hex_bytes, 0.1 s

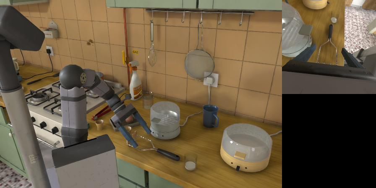R -25 673 916, 58 73 -36, -52 0 -85, 114. Camera 734, -2 43 90, 100 4 0

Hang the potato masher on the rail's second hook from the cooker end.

7D07FC8608008008001C0
